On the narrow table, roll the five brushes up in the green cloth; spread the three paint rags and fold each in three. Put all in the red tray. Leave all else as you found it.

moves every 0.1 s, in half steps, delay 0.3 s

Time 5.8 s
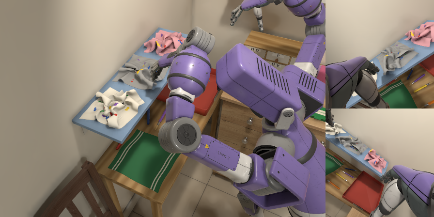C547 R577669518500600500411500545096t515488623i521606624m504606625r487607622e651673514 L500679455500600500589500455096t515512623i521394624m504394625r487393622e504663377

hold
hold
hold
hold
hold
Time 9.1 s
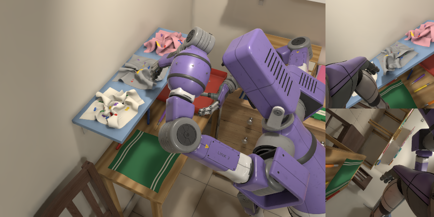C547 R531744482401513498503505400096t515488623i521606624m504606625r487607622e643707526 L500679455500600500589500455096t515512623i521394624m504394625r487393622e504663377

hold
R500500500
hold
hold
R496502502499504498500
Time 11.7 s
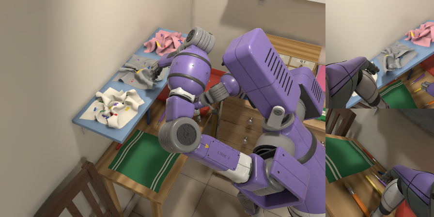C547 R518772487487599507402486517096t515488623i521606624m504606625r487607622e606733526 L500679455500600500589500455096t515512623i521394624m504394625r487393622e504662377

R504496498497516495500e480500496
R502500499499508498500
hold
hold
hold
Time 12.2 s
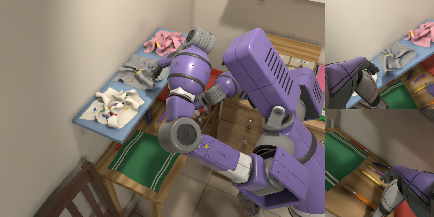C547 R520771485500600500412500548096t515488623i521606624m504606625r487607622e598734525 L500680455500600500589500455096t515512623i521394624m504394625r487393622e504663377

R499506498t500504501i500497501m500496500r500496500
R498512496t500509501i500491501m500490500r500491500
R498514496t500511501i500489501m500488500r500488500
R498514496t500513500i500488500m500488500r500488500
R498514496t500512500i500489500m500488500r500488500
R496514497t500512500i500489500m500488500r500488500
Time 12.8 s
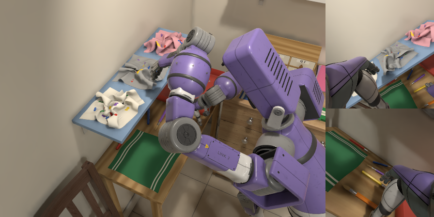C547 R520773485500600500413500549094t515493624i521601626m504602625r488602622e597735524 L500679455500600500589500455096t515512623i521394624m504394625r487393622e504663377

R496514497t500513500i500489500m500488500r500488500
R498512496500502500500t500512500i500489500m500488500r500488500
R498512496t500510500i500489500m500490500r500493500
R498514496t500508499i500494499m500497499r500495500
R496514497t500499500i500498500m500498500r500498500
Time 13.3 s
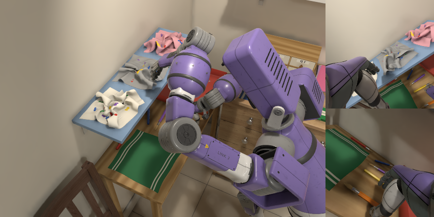C547 R520776484500600500413500549055t515512624i521582626m504582625r488582622e597737523 L500679455500600500589500455096t515512623i521394624m504394625r487393622e504663377

R496514497t500499500i500499500r500497500
R498514496t501514497i500491498m500495499
R498514496t500501500i500499500m500499500r500499500
R498514496t500507499i500496500m500497500
R498512496t499494501i500504501m500501501
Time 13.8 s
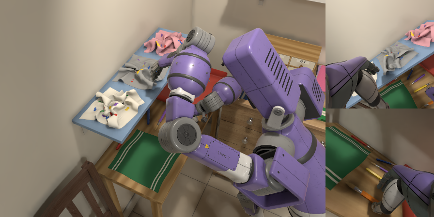C547 R519780483500600500413500550037t515520624i521572625m504573625r488573622e596739522 L500679455500600500589500455096t515512623i521394624m504394625r487393622e504663377

R498508496
hold
hold
hold
R498508501
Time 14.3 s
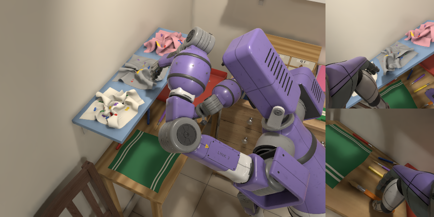C547 R518784482500600500413500550031t515525624i521570625m504571625r488572622e596741521 L500679455500600500589500455096t515512623i521394624m504394625r487393622e504663377

R498518501
R500520500
R500516500
R500510500
hold
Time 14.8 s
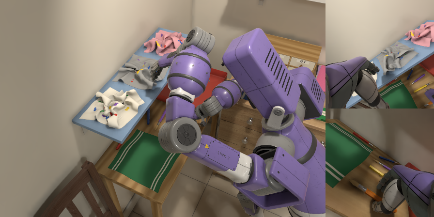C547 R518786482500600500413500550033t515523624i521571625m504571626r488572622e596742521 L500679455500600500589500455096t515512623i521394624m504394625r487393622e504663377

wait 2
Rt500504501i500495500m500495500r500495500
hold
Rt500505500i500495500m500494500r500495500
Rt500506500i500495500m500494500r500495500
Rt500506500i500495500m500494500r500495500
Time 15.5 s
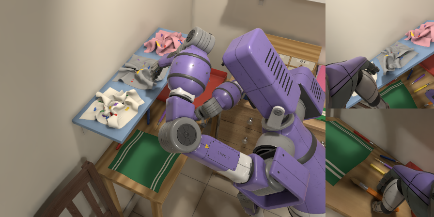C547 R518788482500600500413500550032t515523624i521570625m504570626r488571622e597743520 L500679455500600500589500455096t515512623i521394624m504394625r487393622e504663377

Rt500505500i500495500m500494500r500495500
Rt500505500i500495500m500494500r500495500
Rt500505500i500495500m500494500r500495500
Rt500501500i500495500m500499500r500495500
Rt500504499i500498500m500498499r500493500
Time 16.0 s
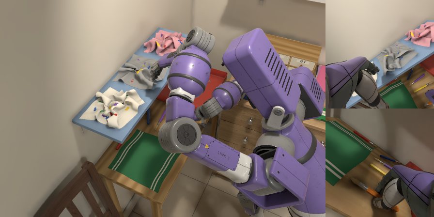C547 R518788482500600500413500550014t515532625i521561625m504560626r488562622e597743520 L500679455500600500589500455096t515512623i521394624m504394625r487393622e504663377

Rt501510497i500496498m500496498
Rt502516495i500494497m500495497r500497499
Rt502517494i499493497m500495497r500497499
Rt501517494i499492497m500495498
Ri499491497
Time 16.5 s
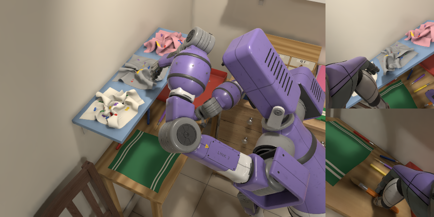C547 R518788482500600500413500550009t515533625i521558626m504557626r487554622e597743520 L500679455500600500589500455096t515512623i521394624m504394625r487393622e504663377

Rt500515495r501497499
hold
R500492500
R497478499e490486503
R494468496
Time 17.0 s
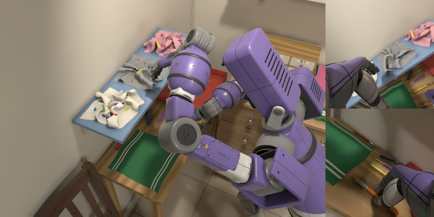C547 R518788482500600500413500549008t515535625i520558625m503556626r487553622e597743520 L500679455500600500589500455096t515512623i521394624m504394625r487393622e504663377

R496466496
R498474496
R499488498
hold
hold
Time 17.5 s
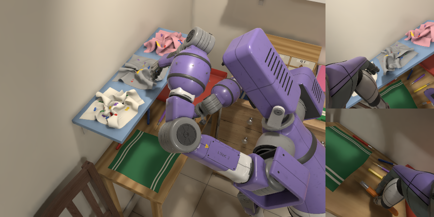C547 R517782481500600500413500550008t516535625i520558625m503556626r488552622e594740521 L500679455500600500589500455096t515512623i521394624m504394625r487393622e504662377

hold
R473498469500496500500
R448496437500492500500
R440494425500492500500t499515495e416512457
R442496429500492500500
R447496435500490500500
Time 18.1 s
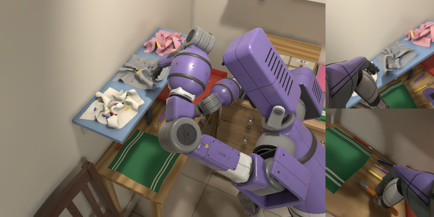C547 R517780481500600500413500549008t516535625i520558625m503556626r488552622e591741520 L500679455500600500589500455096t515512623i521394624m504394625r487393622e504662377

R448496437500490500500
R450498440500490500500
R451498442501490502500e449496456
R455498446499490503500e456492462
R460498453498492501500
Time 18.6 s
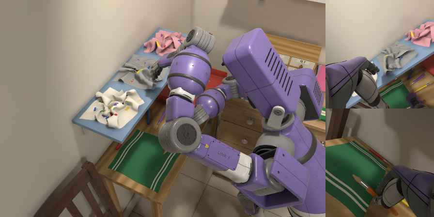C547 R499779460501600500409500541008t515535625i520558625m503556626r488552622e570743507 L500679455500600500589500455096t515512623i521394624m504394625r487393622e504663377

R467506461500494500500
R476514470t502508497m501497499
R479522477
R480526479t501498502i501499501m500498501r499500500
R484528481
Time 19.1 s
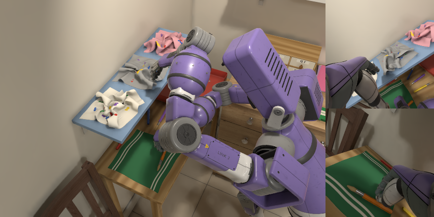C547 R488779447500600500406500534000t514544622i520553624m504553624r488551621e558742496 L500679455500600500589500455096t515512623i521394624m504394625r487393622e504663377

R486526485i500498501
R491516491i500499500
Rt501507498i499496498m500498499
Rt502512496i499493497m500496498
hold
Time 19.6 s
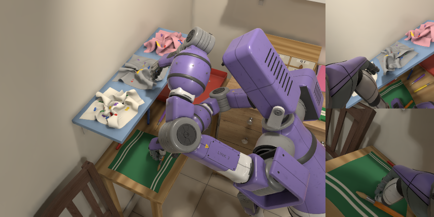C547 R482786440500600500406500533000t515541624i521553625m504551625r487550621e556745489 L500679455500600500589500455096t515512623i521394624m504394625r487393622e504663377

Rt501501500i500498500m500499500
R504488504
R510476511t501502499
R517474521500496500500i500497499
R522478531500494500500
R527484536500492500500
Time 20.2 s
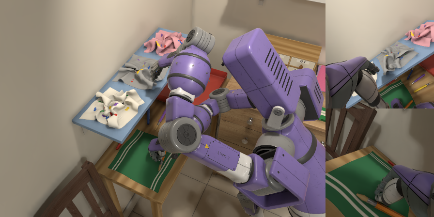C547 R482786440500600500406500533000t515543624i521553626m504550625r487550621e556745489 L500679455500600500589500455096t515512623i521394624m504394625r487393622e504663377

R531486538500492500500
R521492528500494500500
R508498512
hold
hold
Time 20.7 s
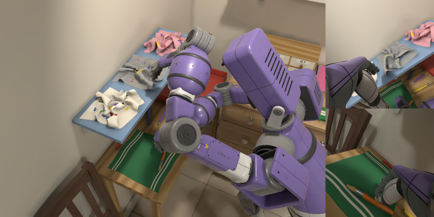C547 R489780448500600500404500528000t515542624i521552626m504550625r487550621e562744499 L500679455500600500589500455096t515512623i521394624m504394625r487393622e504663377

hold
Rt500500501i500503501m501498499
Rt500486503i500517503m501491488r502494495
Rt500471504i499532503m502487469r503484477
Rt498457500i495545498m500494458r503486457
Rt501467498i497530497m501502468r501497456
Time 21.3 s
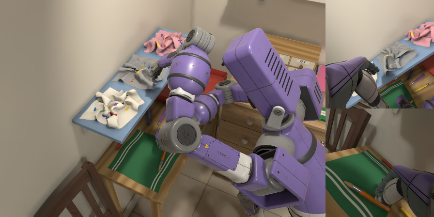C547 R490780450500600500404500527000t515542624i521553626m504550625r487550621e563743500 L500679455500600500589500455096t515512623i521394624m504394625r487393622e504663377

Rt501475495i496520495m501506482r500504474
Rt501486496
Rt500492498r500502497
Rr500502497
hold
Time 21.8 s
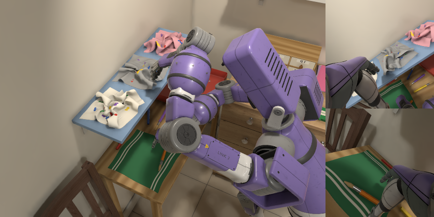C547 R490780450500600500404500527061t515495625i517601625m506542577r490537570e563743500 L500679455500600500589500455096t515512623i521394624m504394625r487393622e504663377

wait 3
R500502500t500510502i499491502
R500504500t500515502i499485502
R500504500t500515499i500485498
R500504500t500510495i500489493
R500504500t500509488i500490485
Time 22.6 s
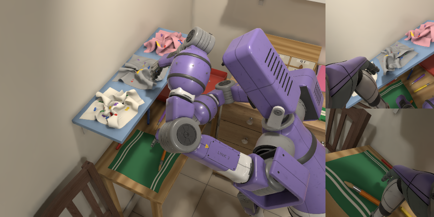C547 R490780450500600500404500527068t515490624i515603624m506543575r490540566e563744500 L500679455500600500589500455096t515512623i521394624m504394625r487393622e504663377

R500504500t501510484i501490485
R500504500t501510487i502490490
R500504500t501512493i502490497
R500504500t501511498i501495500
R500504500t500504500i500495500
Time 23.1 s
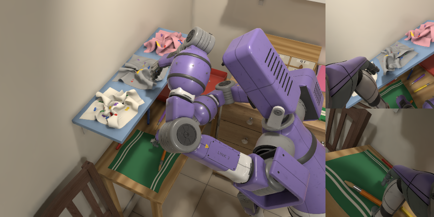C547 R490781450500600500404500527034t516512613i515579611m506543575r490540566e563744500 L500679455500600500589500455096t515512623i521394624m504394625r487393622e504663377

R500504500i500496500
R500504500t500499500
R500504500t500502500
Rt500500499i500499499e499494503
R500502500t500503499i500496499m500500498r500500499
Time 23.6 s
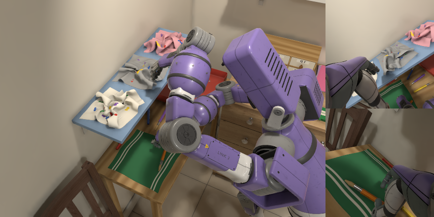C547 R490782450500600500404500527018t517524607i517569608m506543575r490540566e564745500 L500679455500600500589500455096t515512623i521394624m504394625r487393622e504663377

R500502500t500500499i500499500m500501500r500501500
Rt500503499i500498499m500500499r500500499
R500502500t501501500i500502500m500500501r500500501
hold
R500500500t500500501
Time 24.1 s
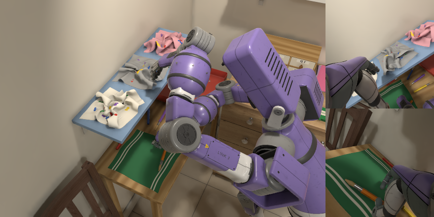C547 R490783450500600500404500527014t517525606i517565607m506543573r490540565e564744500 L500679455500600500589500455096t515512623i521394624m504394625r487393622e504662377

R500500500
R500510500
R500522500
R500526500
R498526501
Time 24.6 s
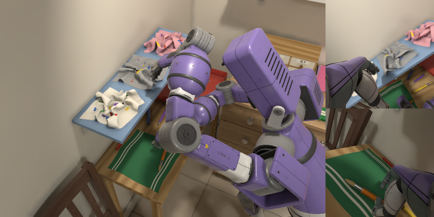C547 R490783450500600500404500527014t517527606i518567607m506543574r490540566e564744500 L500679455500600500589500455096t515512623i521394624m504394625r487393622e504663377

R500526500
R500524500
R498516501
hold
hold
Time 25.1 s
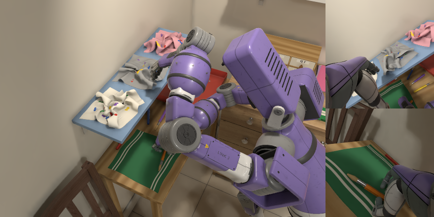C547 R490790450500600500404500527013t517527606i518567607m506543574r490540566e565747499 L500679455500600500589500455096t515512623i521394624m504394625r487393622e504662377

hold
hold
R500502500
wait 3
Rt500505500i500495500
hold
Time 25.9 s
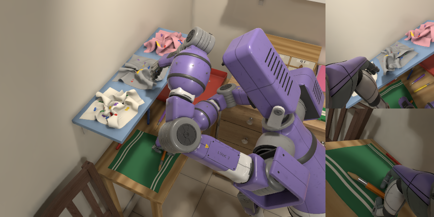C547 R490792450500600500404500527013t517527606i518567607m506543574r490540566e566748499 L500679455500600500589500455096t515512623i521394624m504394625r487393622e504662377

Ri500495500
Ri500495500
Rt500501500i500495500
Rt501502500i501495500
Rt501503500i501495500
Rt500501500i500499500
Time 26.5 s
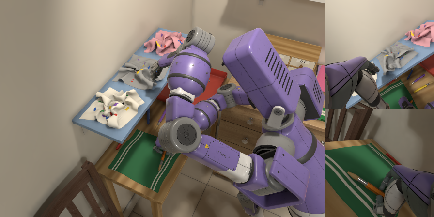C547 R490792450500600500404500527006t517532607i518561608m506543574r490540566e566748499 L500679455500600500589500455096t515512623i521394624m504394625r487393622e504662377

Rt500501498i500498498m500500499r500500499
Rt500503497i500497497m500500497r500500497
Rt500503498
Rt500503499i501496498m500500497r500500497
Ri501495498m500500497r500500497
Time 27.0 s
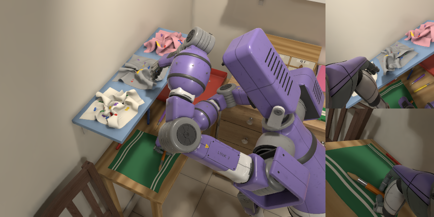C547 R490792450500600500404500527003t518533606i518557608m506543574r490540566e566748499 L500679455500600500589500455096t515512623i521394624m504394625r487393622e504662377

Rm500500497r500500497
Rm500500497r500500497
R500498500
R500492500m500500497r500501498
R500488500
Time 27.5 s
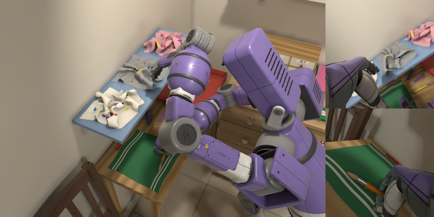C547 R490792450500600500404500527002t518534606i519558608m506543568r490540561e566748499 L500679455500600500589500455096t515512623i521394624m504394625r487393622e504662377

R500488500
R500490500m500501499r499501499
hold
hold
hold
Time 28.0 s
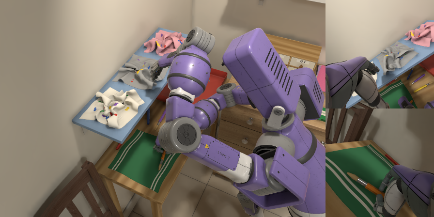C547 R490790450500600500404500527002t518534606i519558608m506543565r490541558e565747499 L500679455500600500589500455096t515512623i521394624m504394625r487393622e504662377

R488500486500508500500
R476502474500516500500e469500466
R474502471500518500500
R476502474500518500500
R480502479500518500500
R485504483500516500500
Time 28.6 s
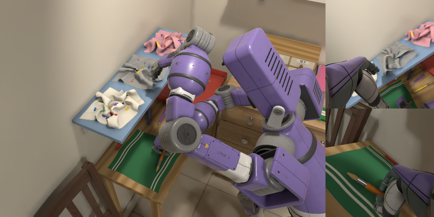C547 R487789447500600500405500532002t518534606i519558608m506544564r489542557e562747495 L500679455500600500589500455096t515512623i521394624m504394625r487393622e504663377

R491508491500510500500
R498512496
R500508500
hold
R500500500
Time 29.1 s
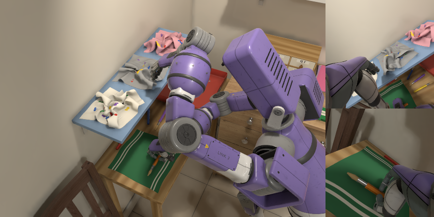C547 R482791442500600500411500546002t518534606i519558608m506544564r489542557e556748486 L500679455500600500589500455096t515512623i521394624m504394625r487393622e504663377

hold
Rt500502499i500496498
Rt500501500i500499500
Rt500499500i500501500
Rt500498500
Rt500498500i500502499
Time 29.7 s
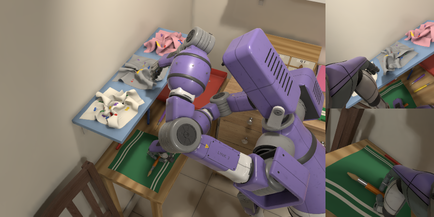C547 R482792442500600500411500546002t518534606i518558608m506544564r489542557e556749486 L500679455500600500589500455096t515512623i521394624m504394625r487393622e504663377

Rt500497500i500503500
Rt500494501i499507500m500500502r500499502
Rt500495500i499507500m500499505r500499505
Ri499505500m500500506r500499506
Rm500500506r501499505
